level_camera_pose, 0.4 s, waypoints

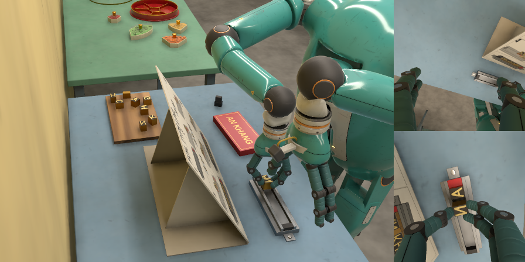R 206 784 927, 0 100 0, 100 0 7, 16, tips 0 -17 144, 12 19 146, -12 13 146. L 204 582 659, 0 100 0, -50 0 86, 126, tips 0 75 145, 12 -74 147, -12 -74 147. Base. Camera 836, 2 57 82, 100 -3 0
R551696482500600500600500507016t500500500i500500500m500500500 L551645415500600500450500586126t500500500i500500500m500500500 B500500500

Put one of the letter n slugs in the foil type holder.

R552698482499600500600500506001t500508497i500487495
